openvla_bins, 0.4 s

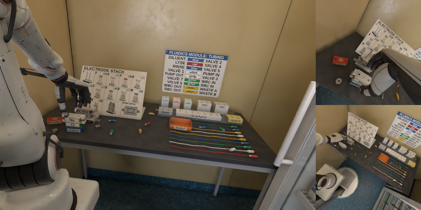R -419 16 821, -9 89 44, 9 -43 90, 75, tips 21 18 176, 30 114 178, 6 115 178, -18 124 173, -39 127 155. Base. Camera 500, 9 -92 -39

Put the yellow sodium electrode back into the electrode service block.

128 134 130 128 128 128 141 128 128 128 128 128 128 128 128 128 128 124 128 128 124 128 128 128 128
